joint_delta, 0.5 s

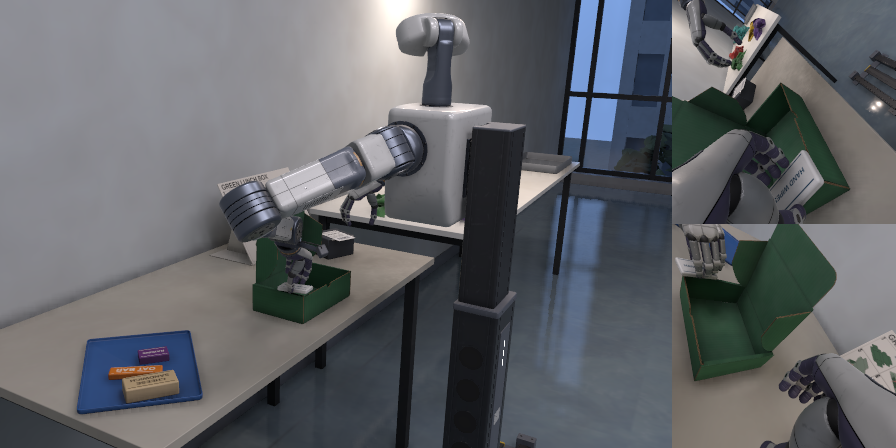R joints -13 53 5 136 60 -72 -6, 378 -257 982, 1 0 -100, 76 65 1, 57, tips 15 11 124, 21 83 125, 4 83 125, -13 84 122, -27 85 109. L joints 58 62 -99 127 -131 29 166, 367 127 891, 25 -3 -97, -9 100 -5, 43, tips 17 -22 124, 21 -82 126, 4 -77 126, -12 -74 122, -28 -76 109. Torso joints 788. Base. Camera -541 1512 1509, 48 -84 -26, -86 -50 3

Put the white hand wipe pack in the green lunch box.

R499500501501499500501501t500500500i500499500m500500500r500499500l500500500 L347315699387515629424485t499489498i500507500m500507498r500500500l500500500
